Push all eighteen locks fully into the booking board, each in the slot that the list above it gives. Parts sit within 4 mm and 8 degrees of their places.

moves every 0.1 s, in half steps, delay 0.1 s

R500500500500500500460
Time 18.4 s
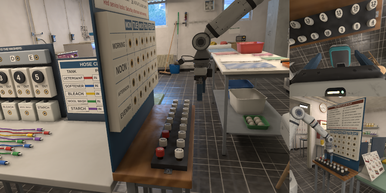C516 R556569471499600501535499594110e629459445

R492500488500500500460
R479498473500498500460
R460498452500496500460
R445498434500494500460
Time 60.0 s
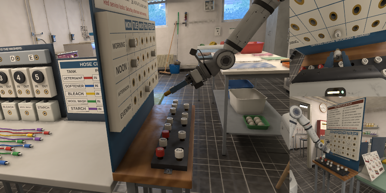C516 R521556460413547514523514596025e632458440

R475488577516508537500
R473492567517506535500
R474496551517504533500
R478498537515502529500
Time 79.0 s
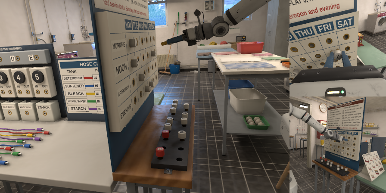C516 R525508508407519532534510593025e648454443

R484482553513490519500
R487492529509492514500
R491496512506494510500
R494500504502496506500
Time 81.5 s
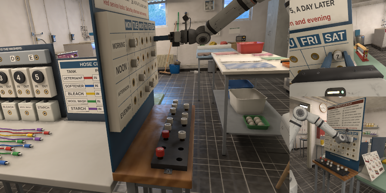C516 R510505523403500522522506597037e631461459

hold
R510500498500504496507
R530500493501512488500
R546500488503518480500
R551506484505522474500
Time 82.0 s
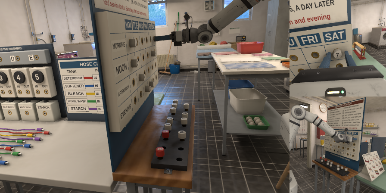C516 R514505523404504527528504596044e633460456

R545522482503522468500
R543538478500518464500
R541548476498514464500
R541558474496512464500
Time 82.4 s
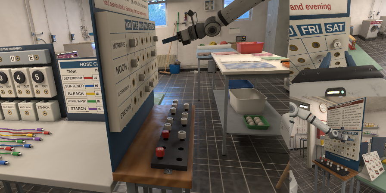C516 R523510519412525541540494591044e643456447

R537566472492510462500
R533572471492506462500
R531576473490504462500
R529578473490504462500
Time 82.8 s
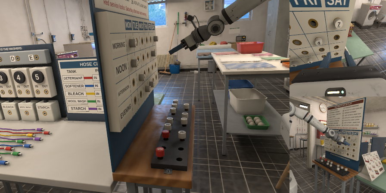C516 R531523513424547544543487589044e646455444

R527578473488502462500
R525578473488500462500
R523578473486498463500
R521576473486498463500
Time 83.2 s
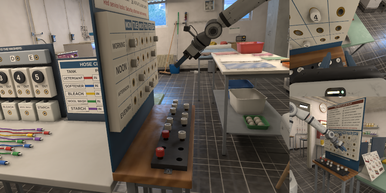C516 R536539508440569540541483590044e644455444

R521576477485498465500
R519574479485496465500
R517574479483496465500
R515572479483496465500
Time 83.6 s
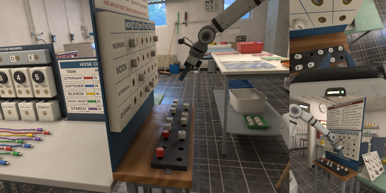C516 R540555503459586531535483592044e636457447

R513570483481496467500
R511566486481496467500
R509564488479496469500
R507562488477496469500
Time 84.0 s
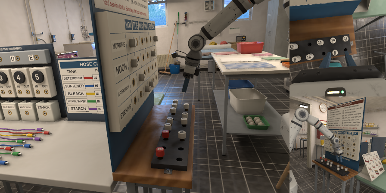C516 R543569500480596518529488595044e625461453

R508554492477496473500
R504542496481496479500
R502528498485498485500
R502516500492498490500
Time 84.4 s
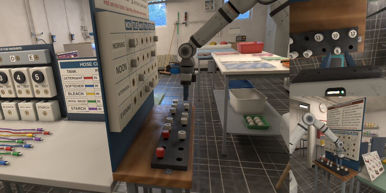C516 R544580499497600503525498597044e614468460

R502508500
hold
hold
hold
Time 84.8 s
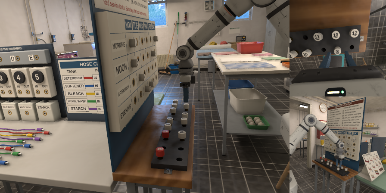C516 R544581498500600500524500597044e611470462

R500522500
R500544498498500500493
R500548498
R502534500
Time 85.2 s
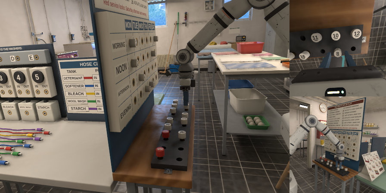C516 R544587498500600500524500597044e610472463

R502516500
hold
hold
R500500500502500500463
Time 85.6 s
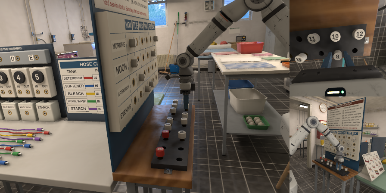C516 R544590498500600500524500597037e608473464

hold
R500500500500500500500
hold
R500494500
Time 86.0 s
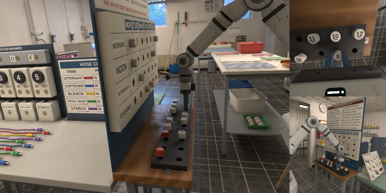C516 R544590498500600500524500597025e608473464

R500470500
R500444498500502502500
R502436494505504514500
R503442488509506528500
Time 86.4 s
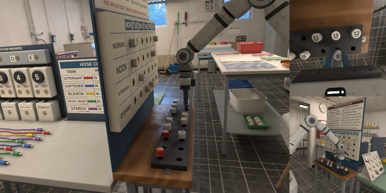C516 R544583498498600500525500597025e610471462

R501444478513506535500
R495440470514504537500
R486440463514500537500
R482438457512500538500
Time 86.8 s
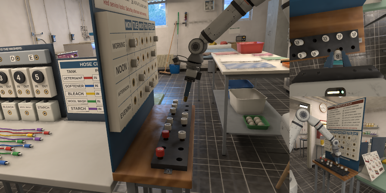C516 R543571493474596510528498596025e624462454

R480438453512498538500
R476436449512496538500
R472436445512496538500
R468434441510496538500
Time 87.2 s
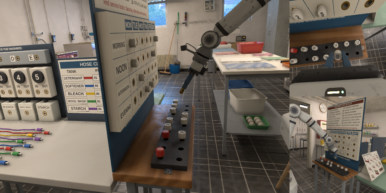C516 R539559483450585517527497596025e637457445

R463436439510494540500
R459436438510492540500
R457436436508492540500
R453434432506494538500
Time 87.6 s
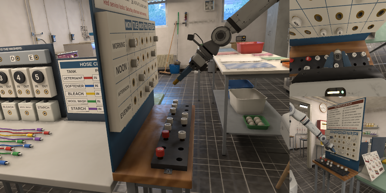C516 R531546471428567520524497597025e646454439

R451434430506494540500
R447436430506494540500
R445440430504494540500
R443442434504496540500
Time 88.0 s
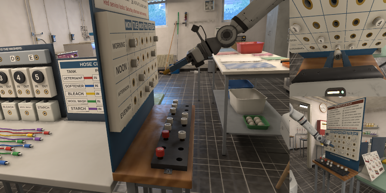C516 R521532457412544519521499598025e649454436

R443448440504498540500
R444456448502502540500
R448468460502504536500
R457478472501504532500
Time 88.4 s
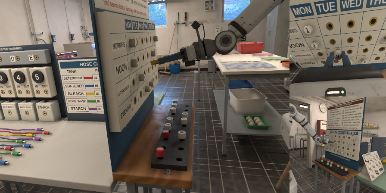C516 R509522446404518520521503598025e641455435

R469488483503506524500
R480494493503506518500
R486498497503504512500
R492500500500502508500
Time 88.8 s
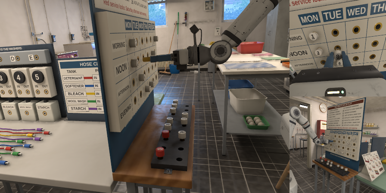C516 R503520443403502523524505597025e631458433

hold
hold
hold
R488502503498500504500
R476504505498498506500
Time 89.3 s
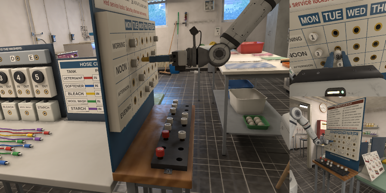C516 R503520443403500524524505597025e629458433

R466504509
R466500509
R466498509500500502500
R466498509
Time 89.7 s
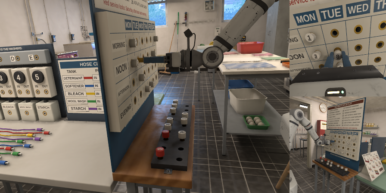C516 R497521444403498523523507597025e623461433

R472500509
R484498507
R492500504
hold
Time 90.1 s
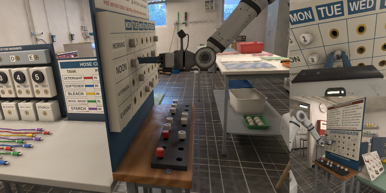C516 R492521445403497523522507597025e619462434

hold
R492500504500502500512
hold
hold
R498500500
